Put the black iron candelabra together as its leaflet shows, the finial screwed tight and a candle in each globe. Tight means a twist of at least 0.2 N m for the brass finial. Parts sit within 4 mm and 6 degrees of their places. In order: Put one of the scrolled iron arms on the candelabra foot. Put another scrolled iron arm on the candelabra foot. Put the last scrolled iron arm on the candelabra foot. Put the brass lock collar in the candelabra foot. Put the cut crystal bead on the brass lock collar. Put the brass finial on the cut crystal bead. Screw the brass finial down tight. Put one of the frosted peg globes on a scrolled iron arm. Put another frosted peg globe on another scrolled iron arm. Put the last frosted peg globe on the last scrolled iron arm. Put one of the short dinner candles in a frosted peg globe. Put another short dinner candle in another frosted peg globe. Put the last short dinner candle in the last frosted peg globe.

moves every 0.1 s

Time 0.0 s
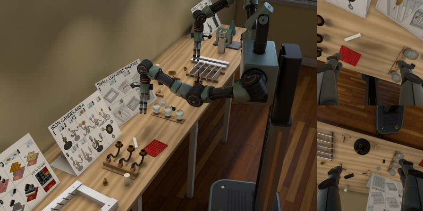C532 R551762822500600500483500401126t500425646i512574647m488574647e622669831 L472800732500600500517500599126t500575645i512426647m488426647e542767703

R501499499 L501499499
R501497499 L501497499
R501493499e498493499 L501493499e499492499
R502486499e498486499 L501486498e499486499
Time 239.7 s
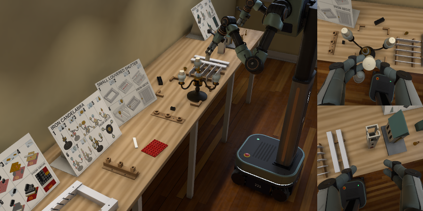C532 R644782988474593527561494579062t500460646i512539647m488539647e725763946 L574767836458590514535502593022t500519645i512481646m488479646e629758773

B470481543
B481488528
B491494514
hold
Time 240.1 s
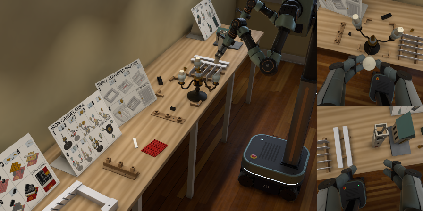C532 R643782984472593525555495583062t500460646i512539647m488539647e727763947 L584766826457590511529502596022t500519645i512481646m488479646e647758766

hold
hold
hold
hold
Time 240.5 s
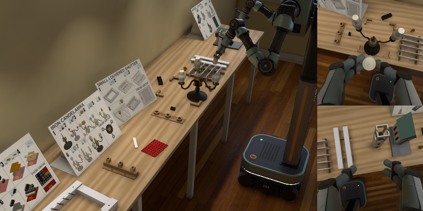C532 R641783984472593525555494583062t500460646i512539647m488539647e727762947 L582767827458590511529502596022t500519645i512481646m488479646e647758766

hold
hold
hold
hold
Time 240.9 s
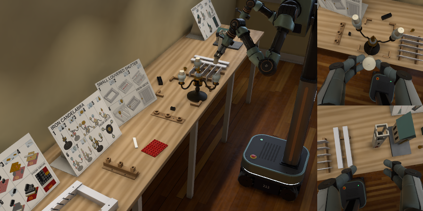C532 R642782984472593525555494583062t500460646i512539647m488539647e727762947 L583767827457590511529502596022t500519645i512481646m488479646e647758766

hold
L502507495500497497500
L503517491499493494500
L502525488498490492500
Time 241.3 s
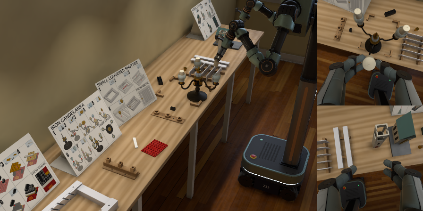C532 R642782984472593525555494583062t500460646i512539647m488539647e727762947 L583771824462592508523501597022t500519645i512481646m488479646e648758766

L501528488498489491500
L501524491499491493500
L501517495499495496500
L502510497
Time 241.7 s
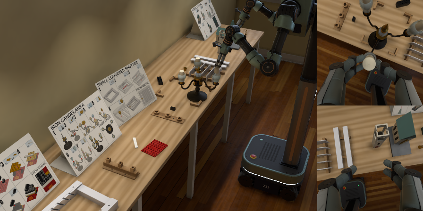C532 R642782984472593525555494583062t500460646i512539647m488539647e727762947 L583781821469595502513502599022t500519645i512481646m488479646e651760768

L502506498500499500500t500493498m500507498
L501502499
hold
L501499500
L501499500
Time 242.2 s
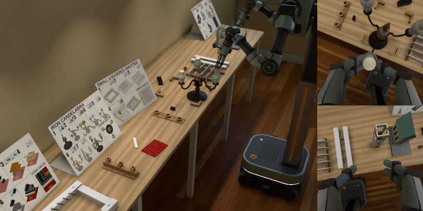C532 R642782984472593525555494583062t500460646i512539647m488539647e727762947 L583782821469595502512501599022t500520645i512481646m488480646e652760768

hold
L501501500
L501503500
L502506500
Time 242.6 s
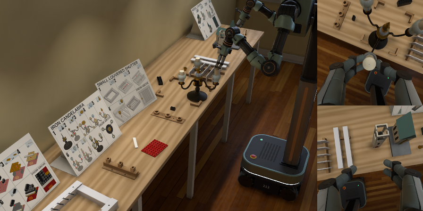C532 R642782984472593525555494583062t500460646i512539647m488539647e727762947 L583783821469595502512501599022t500520645i512481646m488480646e652761769

L501508499
L501512499501500500500
L501516499
L501517500
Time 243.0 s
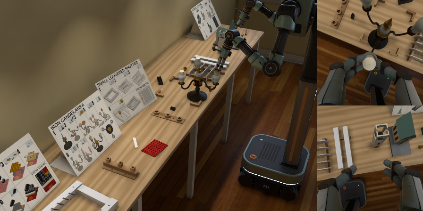C532 R642782984472593525555494583062t500460646i512539647m488539647e727762947 L583787821469595503512501599022t500520645i512481646m488480646e655762769

L501516500
L501513500
L501509499
L501504499
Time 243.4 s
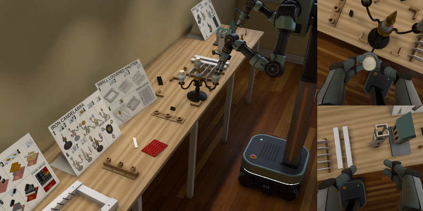C532 R642782984472593525555494583062t500460646i512539647m488539647e727762947 L584794821469595503512501599022t500520645i512481646m488480646e659763770

hold
hold
L501499500t500494498i500505499m500505498
Lt500498500i500502500m500502500
Lt500501500i500499500m500499500
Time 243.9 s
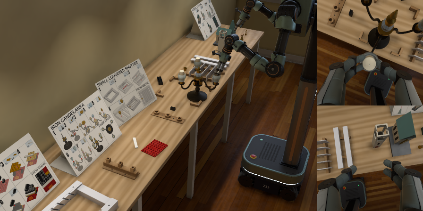C532 R642782984472593525555494583062t500460646i512539647m488539647e727762947 L584794821469595503512501599023t500520646i512481647m488480646e659763770

Lt500502500i500498500m500498500
Lt500503500i500496500m500496500
Lt500504500i500495500m500495500
Lt500506500i500495500m500493500
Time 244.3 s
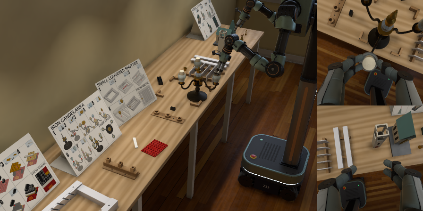C532 R642782984472593525555494583062t500460646i512539647m488539647e727762947 L584794821469595503512501599028t500523646i512478647m488477646e659763770

Lm500494500
Lm500495500
Lm500498501
L501498499m500501501
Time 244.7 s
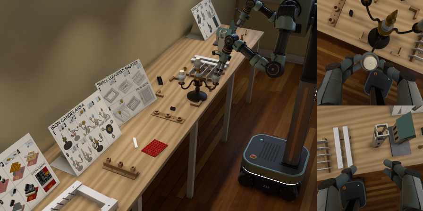C532 R642782984472593525555494583062t500460646i512539647m488539647e727762947 L584794821469595503512501599039t500528646i512474647m488471646e659763770

L501489499m500503500
L501477500
L500464503501501502500
L500456506502501504500
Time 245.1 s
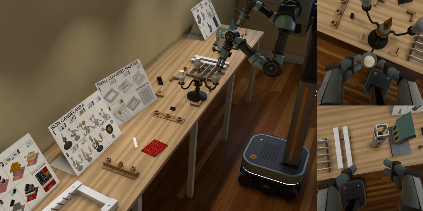C532 R642782984472593525555494583062t500460646i512539647m488539647e727762947 L583786822468595504513500599038t500528646i512474647m488473647e655762769

L499453509504500506500
L499454512505500507500
L499463510504501506500
L500474508503501504500
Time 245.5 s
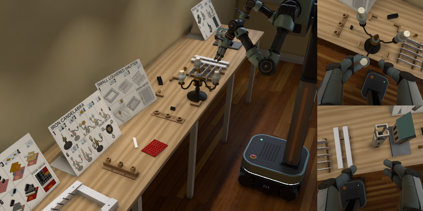C532 R642782984472593525555494583062t500460646i512539647m488539647e727762947 L583770826461592509513496599037t500528646i512474647m488473647e647759768

L500484504502500503500
L500489503
L501495501500500501500
L501498500
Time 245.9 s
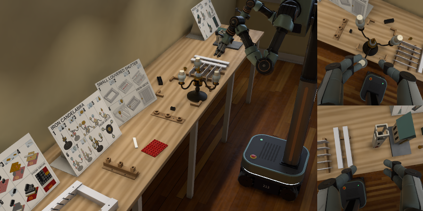C532 R642782984472593525555494583062t500460646i512539647m488539647e727762947 L582763828458590511514494599037t500528646i512474647m488473647e644759770

hold
hold
hold
hold
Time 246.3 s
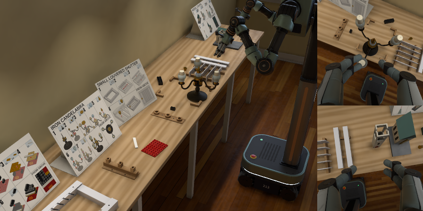C532 R642782984472593525555494583062t500460646i512539647m488539647e727762947 L582764828458590511514495599037t500528646i512474647m488473647e644759770

hold
hold
hold
hold
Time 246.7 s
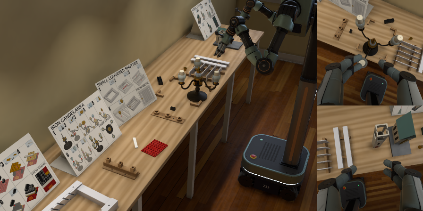C532 R642782984472593525555494583062t500460646i512539647m488539647e727762947 L582764828458590511514495599037t500528646i512474647m488473647e644759770

done
